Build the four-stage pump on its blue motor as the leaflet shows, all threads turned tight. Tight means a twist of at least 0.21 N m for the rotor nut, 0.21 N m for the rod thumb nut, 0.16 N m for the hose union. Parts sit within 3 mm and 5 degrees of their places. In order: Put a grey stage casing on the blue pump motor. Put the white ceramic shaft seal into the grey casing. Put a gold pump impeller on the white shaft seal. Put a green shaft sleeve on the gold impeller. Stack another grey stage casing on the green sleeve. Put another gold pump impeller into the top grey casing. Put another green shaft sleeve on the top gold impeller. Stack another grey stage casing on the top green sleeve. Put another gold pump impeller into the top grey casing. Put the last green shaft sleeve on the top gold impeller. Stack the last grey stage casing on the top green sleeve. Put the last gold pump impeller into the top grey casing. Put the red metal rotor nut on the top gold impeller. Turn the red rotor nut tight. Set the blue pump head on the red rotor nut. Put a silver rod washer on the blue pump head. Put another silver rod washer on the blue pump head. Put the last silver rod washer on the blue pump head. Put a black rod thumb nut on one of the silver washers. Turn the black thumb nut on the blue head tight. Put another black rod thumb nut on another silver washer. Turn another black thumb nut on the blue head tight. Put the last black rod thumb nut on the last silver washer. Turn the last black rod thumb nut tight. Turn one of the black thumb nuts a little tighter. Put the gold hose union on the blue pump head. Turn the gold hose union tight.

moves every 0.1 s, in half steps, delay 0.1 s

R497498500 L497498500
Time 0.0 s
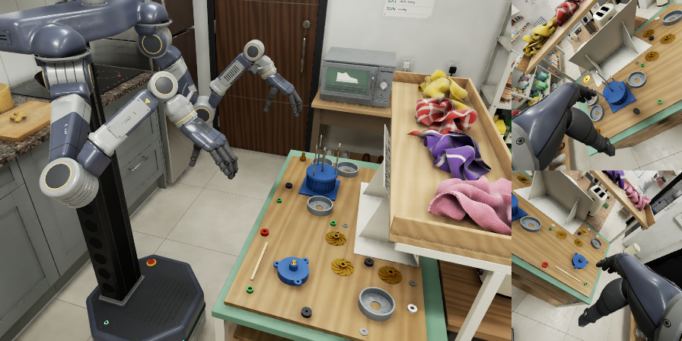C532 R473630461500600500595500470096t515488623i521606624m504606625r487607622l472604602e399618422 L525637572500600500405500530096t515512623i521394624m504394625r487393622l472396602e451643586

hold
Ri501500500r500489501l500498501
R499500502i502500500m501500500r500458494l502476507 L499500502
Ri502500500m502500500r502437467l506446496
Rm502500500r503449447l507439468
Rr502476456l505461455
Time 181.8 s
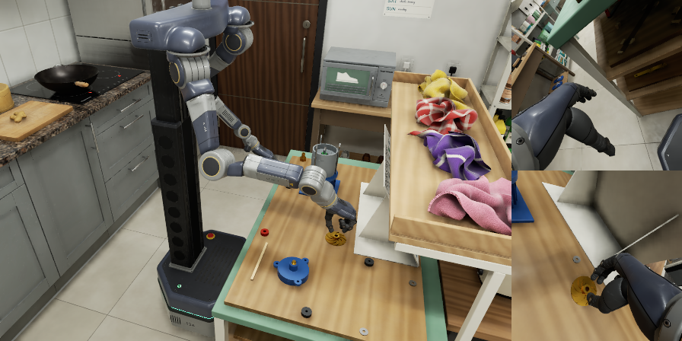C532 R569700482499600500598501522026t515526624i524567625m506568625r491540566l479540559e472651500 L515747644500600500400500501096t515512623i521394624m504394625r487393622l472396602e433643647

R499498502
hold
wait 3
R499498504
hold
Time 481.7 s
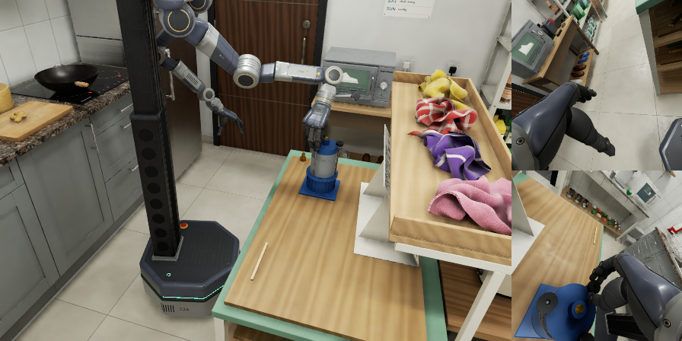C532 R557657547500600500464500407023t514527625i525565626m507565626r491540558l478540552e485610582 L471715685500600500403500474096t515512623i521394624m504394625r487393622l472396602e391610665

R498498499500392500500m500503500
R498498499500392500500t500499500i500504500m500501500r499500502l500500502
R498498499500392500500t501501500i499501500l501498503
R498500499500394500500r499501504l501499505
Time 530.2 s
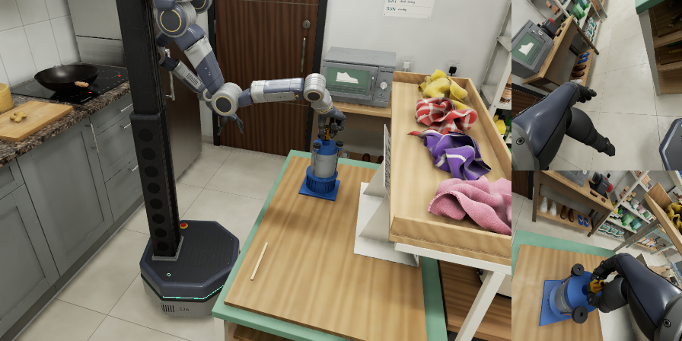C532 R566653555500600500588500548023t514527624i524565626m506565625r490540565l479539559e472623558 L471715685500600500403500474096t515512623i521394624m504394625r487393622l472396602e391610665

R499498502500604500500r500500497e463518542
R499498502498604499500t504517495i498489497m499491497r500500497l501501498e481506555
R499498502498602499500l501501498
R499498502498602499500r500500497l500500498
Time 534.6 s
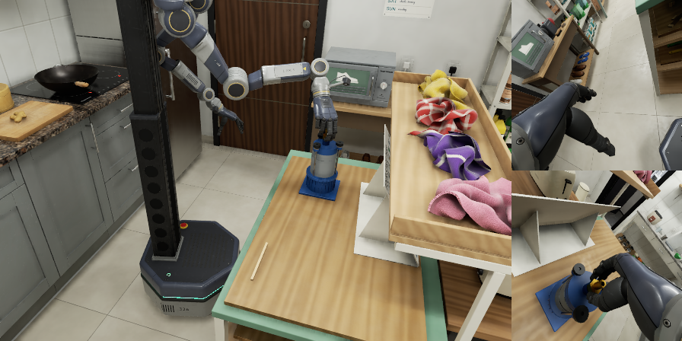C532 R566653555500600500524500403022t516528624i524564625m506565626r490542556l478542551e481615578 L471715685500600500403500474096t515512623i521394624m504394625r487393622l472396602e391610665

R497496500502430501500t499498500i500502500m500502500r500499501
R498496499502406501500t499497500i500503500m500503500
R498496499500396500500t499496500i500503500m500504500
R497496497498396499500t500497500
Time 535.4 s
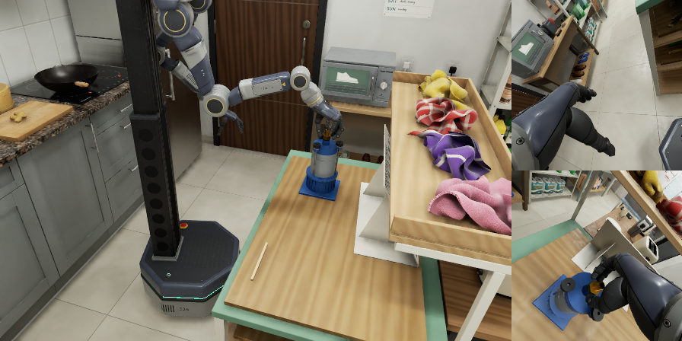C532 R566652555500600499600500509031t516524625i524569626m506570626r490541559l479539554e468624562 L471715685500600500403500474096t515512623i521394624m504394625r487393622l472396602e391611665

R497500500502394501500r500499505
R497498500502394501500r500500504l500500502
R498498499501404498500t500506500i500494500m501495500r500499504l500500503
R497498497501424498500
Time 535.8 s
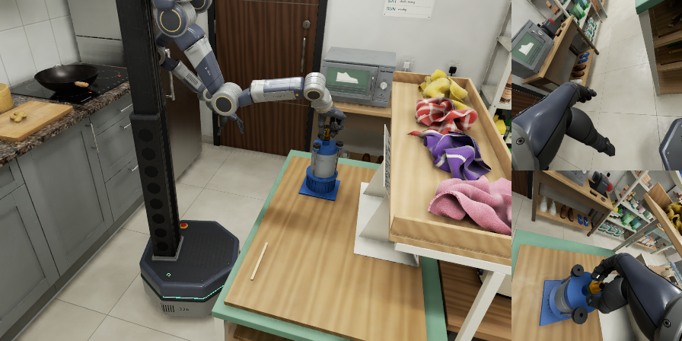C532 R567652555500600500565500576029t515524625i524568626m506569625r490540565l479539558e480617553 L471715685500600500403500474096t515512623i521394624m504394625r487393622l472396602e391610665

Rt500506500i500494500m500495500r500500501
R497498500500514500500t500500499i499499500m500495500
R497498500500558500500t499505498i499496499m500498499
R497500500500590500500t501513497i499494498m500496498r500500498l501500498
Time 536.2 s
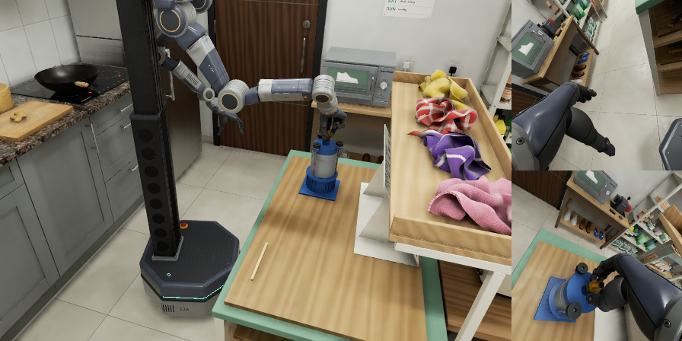C532 R566652555500600500568500574024t515526624i524565626m506565626r490540566l478539560e480618554 L471715684500600500403500474096t515512623i521394624m504394625r487393622l472396602e391610665

R497500500500602500500t502518496i499491498m499494497r500500497
R497498500500604500500i499492497m499493497l501500497
R497498500500604500500t503518495i498491497m500491497r500500497l501500497
R500498500500604500500t503517495i498490497r500500497e480508550
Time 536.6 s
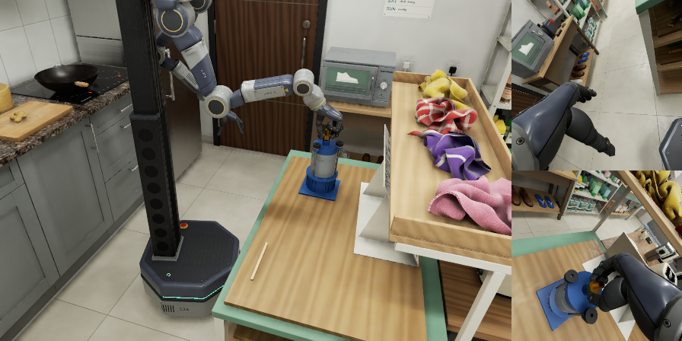C532 R566652555500600500600500505021t514529624i525564625m506566625r490540563l479539557e468625562 L471715685500600500403500474096t515512623i521394624m504394625r487393622l472396602e391610665

R500498500500604500500r500500497l500500498e499498558
R499498502500602500500r500500497l500500498
R499500502500604500500
R499500502500606500500r500501497l500501498
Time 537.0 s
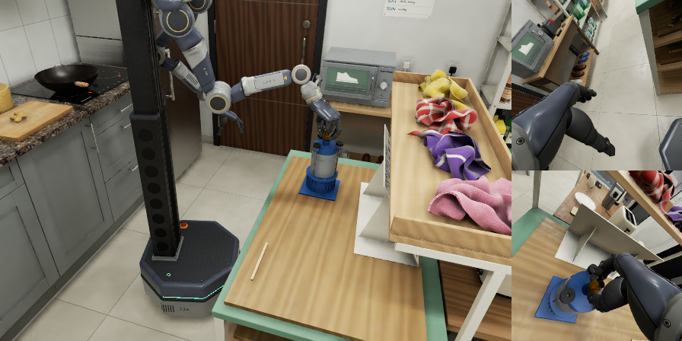C532 R566652555500600501574500433021t515528624i525564626m507565625r490540559l479539554e470623572 L471715685500600500403500474096t515512623i521394624m504394625r487393622l472396602e391611665

R499498502499602502500
R497498500499582502500
R497498500499550502500t502511497i499494498m500494498l500500499
R497498500500502500500t501503500i500499500m500499500r500500501l500500501
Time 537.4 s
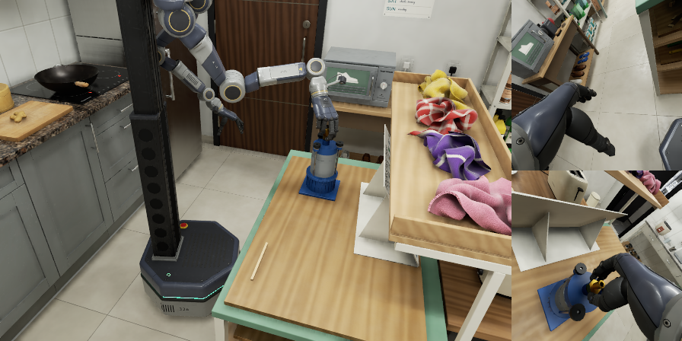C532 R566652555501600500527500404021t514529624i525564626m507565625r490541558l479540553e480616578 L471715685500600500403500474096t515512623i521394624m504394625r487393622l472396602e391611665

R498498499502456501500t500499500i500501500m500501500
R497498500502420501500t500498500i500503500m500502500
R497500500500400500500t500497500i500504500m500503500
R498500499500394500500t500496500i500504500m500504500
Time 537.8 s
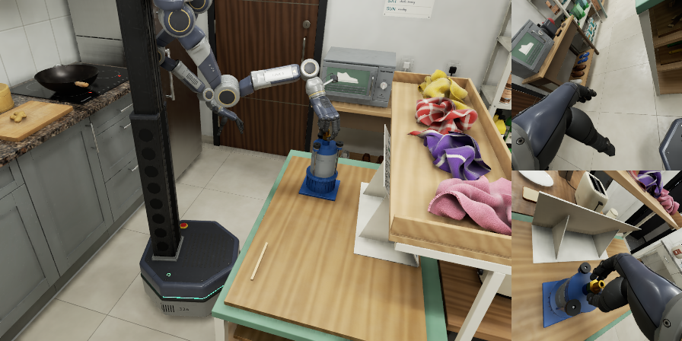C532 R566652556500600500562500421026t515526625i525566626m507567626r490541559l478540553e475620575 L471715685500600500403500474096t515512623i521394624m504394625r487393622l472396602e391611665

R498500499500396500500
R498500499500398500500t500499500i499502500m500501500r500500502l500499502e482512452
R498500499501396498500r500500504l501498503e498504442
R497500497501396498500l501498503
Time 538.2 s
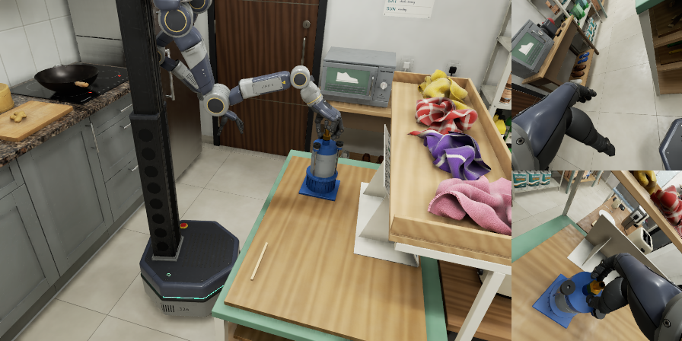C532 R566652556500600499600500498032t515523625i524570626m507571626r491541561l479539555e468625563 L471715685500600500403500474096t515512623i521394624m504394625r487393622l472396602e391611665

R497498497500396500500r499500504l501499502
R497498500502394501500l500500502
R497498500503396500500t500505500i500495500m500495500r500500503l500501503
R498498499503412500500t500506500i500493500m500494500
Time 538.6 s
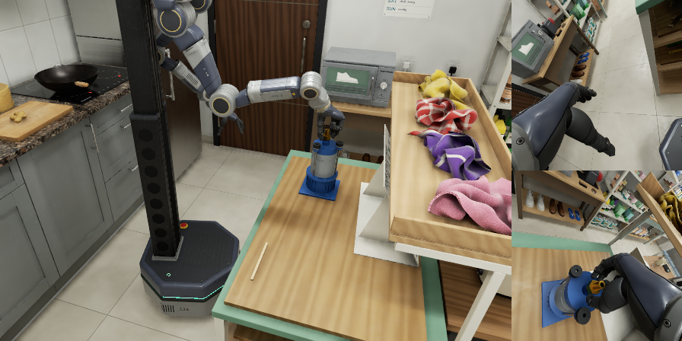C532 R566652555500600499572500569030t515524625i524569626m507569626r490540565l479538558e478619554 L471715685500600500403500474096t515512623i521394624m504394625r487393622l472396602e391611665

R498498499502436501500t500506500i500493500m500494500
R497496500500484500500t500500499i500493499m500494499
R496498502500532500500t500504499i499496499m500498499
R496498502500572500500t501511497i499494498m500496498r500500499l500500499
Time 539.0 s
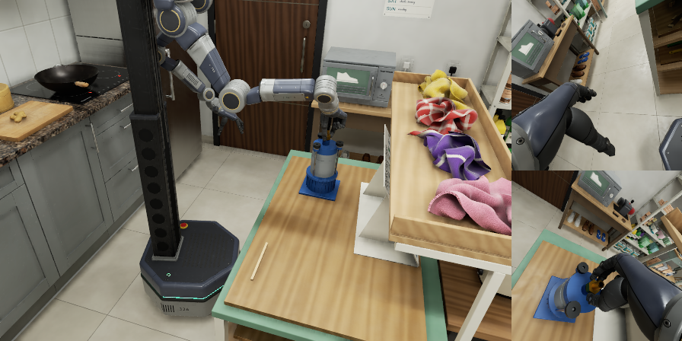C532 R567652555500600500561500580024t514525625i524564626m507564626r490541566l479539560e481617552 L471715684500600500403500474096t515512623i521394624m504394625r487393622l472396602e391610665

R496498499500596500500t502519495i498492497m499494497r500500497l500500497
R496498499500604500500t504521494i499491497m499492497l501500497
R497498500500606500500t505519495i498490497r500500497
R499498502498604499500r500500497l501501497e467514548
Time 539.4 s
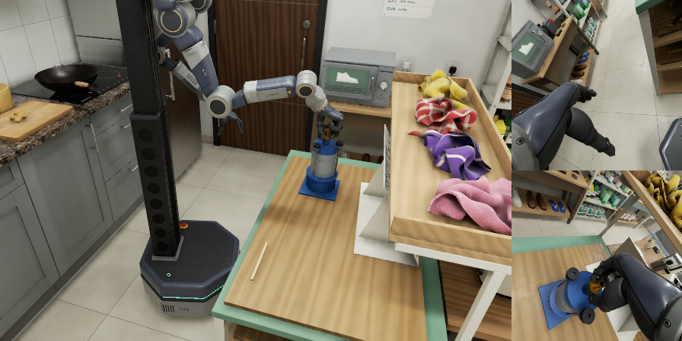C532 R566653555499600500596501526021t513529624i524565626m506564625r490540563l479539557e471623558 L471715684500600500403500474096t515512623i521394624m504394625r487393622l472396602e391610665

R499498502498604499500i498489497e485504563
R499498502498604499500r500500497l500500498
R499498502500604500500r499500497l500500498
R499498502500606500500
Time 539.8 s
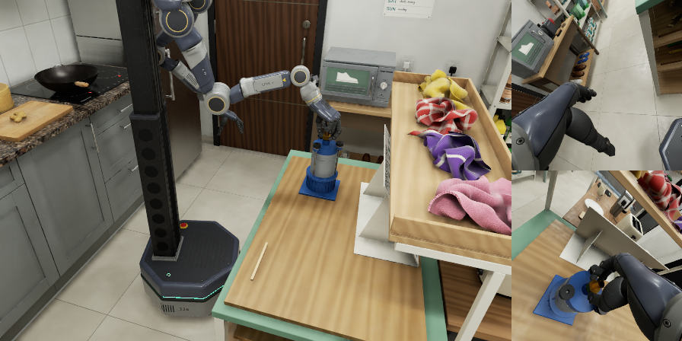C532 R566653555500600501582501443021t514529624i524565626m506564625r490540559l479540554e469624571 L471715685500600500403500474096t515512623i521394624m504394625r487393622l472396602e391611665

R499498502500608500500
R499496502497594500500r500501498l500501498
R499496502497574500500t504517495
R499496502500532500500t502508498i499495499m500496499r500500499l500500499
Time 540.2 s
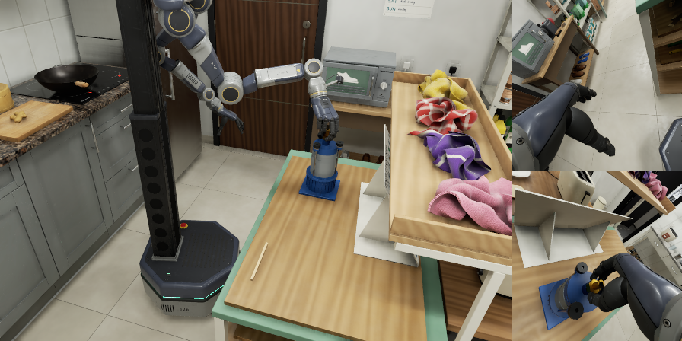C532 R566653555500600500526500404021t514528624i524564626m506563625r490541557l478541552e481615578 L471715685500600500403500474096t515512623i521394624m504394625r487393622l472396602e391611665

R500496500500482500500t500499500i500501500m500501500r500499501l500499501
R500498500500438500500t500498500i500502500m500502500
R499498502500410500500t500498500i500503500m500503500
R497498500500398500500t500497500i500503500m500503500
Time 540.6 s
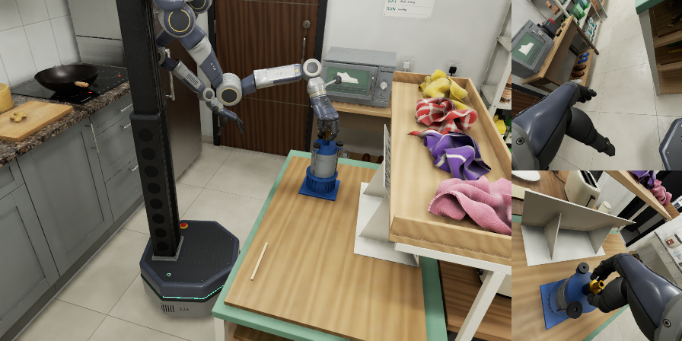C532 R566652555500600500560500420026t514526625i524567626m506567626r490540558l478540553e473621574 L471715685500600500403500474096t515512623i521394624m504394625r487393622l472396602e391611665

R497498500500396500500t500497500i500504500m500504500r500500502l501500502
R498500499500396500500t501498500i500502500l501499503
R500500497498396499500r500501505l501499505e490508448
R498500499500398500500t501500500r500500504
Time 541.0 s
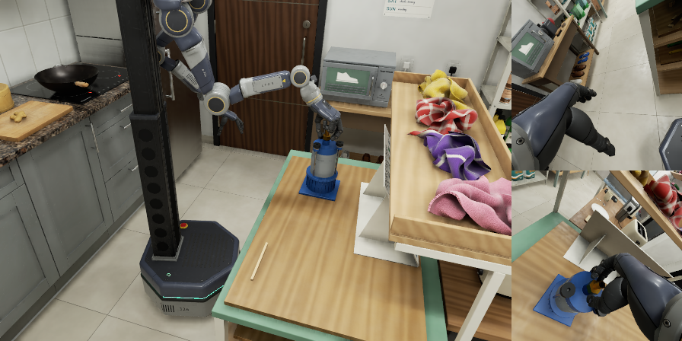C532 R567652556500600499599500487032t514524624i524570626m506570626r490540561l479539556e467625565 L471715685500600500403500474096t515512623i521394624m504394625r487393622l472396602e391611665

R496500499502398501500i500500499m501500499r500499503l500500503
R497498500503396500500r500500502
R498498499501394498500r500500502l500500501
R498500499500400500500l500500501
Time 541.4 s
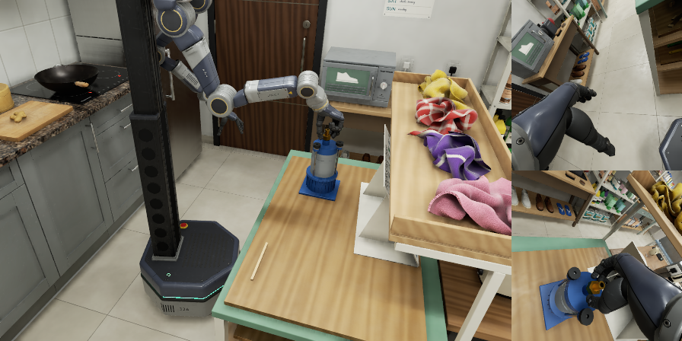C532 R566652556500600500580500560032t515524624i524570625m507570625r490540564l479539559e476620556 L471715685500600500403500474096t515512623i521394624m504394625r487393622l472396602e391611665

R497498497500420500500r500500502
R496498499502446501500
R496498499502474501500
R496498499500492500500
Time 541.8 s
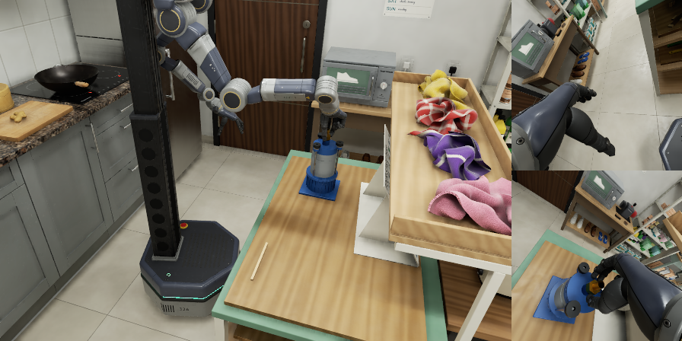C532 R566652555500600500547500588032t515523625i524570625m507570625r490540566l478539559e485613551 L471715684500600500403500474096t515512623i521394624m504394625r487393622l472396602e391610665

hold
hold
hold
Rt500505500i500497500m500497500
Ri500496500m500496500
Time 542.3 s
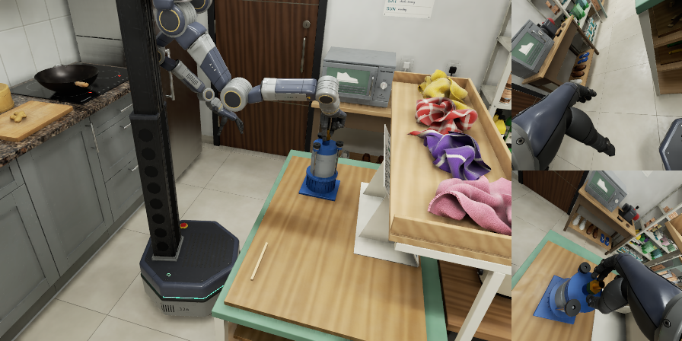C532 R566652555500600500547500588032t515524625i524570625m507570625r490540566l478539559e485613551 L471715685500600500403500474096t515512623i521394624m504394625r487393622l472396602e391610665

R499498502500506500500t500505500i500496500m500496500
R497498500500524500500t500500499i500496500m500496500
R497498500500548500500i500496500m500496500
R499498502500576500500t501502499i499500500m500501500
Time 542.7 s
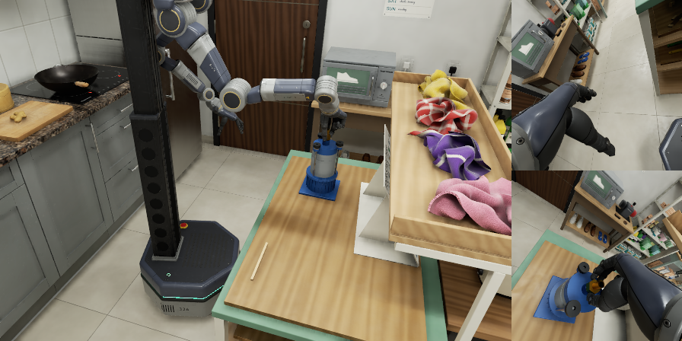C532 R566652555500600500558500582025t514526624i524566625m507566625r490540566l478539559e481617553 L471715684500600500403500474096t515512623i521394624m504394625r487393622l472396602e391610665

R497500500500596500500t501509499i499499500m499498499r500501499
R497500500500604500500t502515497i499496499m499495498r500500497l501501498
R497498500498604499500t502518496i499492498m499491497
R500498500498604499500r500500497l501501497e470514543
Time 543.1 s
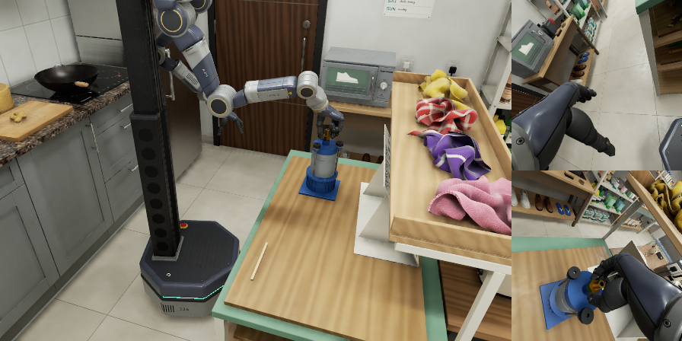C532 R566652555500600500597500523022t515529624i524566626m506566625r490540565l479539558e468625561 L471715685500600500403500474096t515512623i521394624m504394625r487393622l472396602e391610665

R500498500500604500500i498491497m500490496r500500497e490502556
R500498500500602500500r500500497l500500498
R500498500500602500500r500500497l500500498
R498498499500606500500
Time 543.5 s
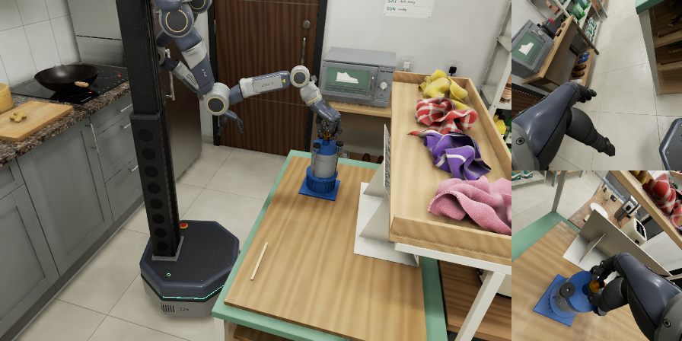C532 R566653555500600500586500449021t514529624i524565625m506565625r490540561l479540555e469623571 L471715685500600500403500474096t515512623i521394624m504394625r487393622l472396602e391611665

R498498499500608500500t502517495i499492498m500492497r500500497l500501498
R498498499499594502500
R498498499499570502500t502515496i499493498l500500498
R498498499500526500500t501507498i499497499m500497499r500501500l500499500
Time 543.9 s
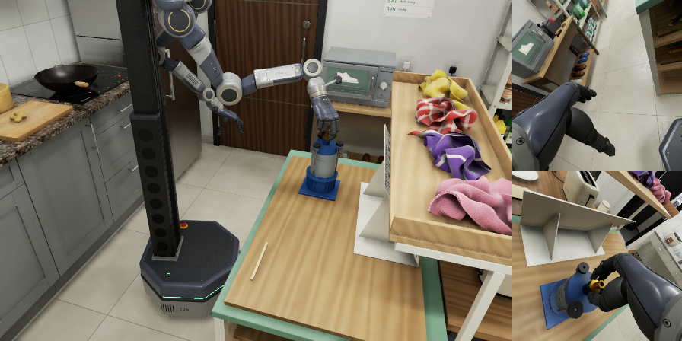C532 R566653555500600500530500405021t514529624i524565625m506565625r491540558l479541553e481615578 L471715685500600500403500474096t515512623i521394624m504394625r487393622l472396602e391611665

R497498497500478500500t501499500i499500500m500500499r500500501l500499501
R496498499500436500500t501498500i500502500m500502500
R497498497500408500500t500497500i500503500m500503500
R496500499500396500500t499497500i500504500m500503500
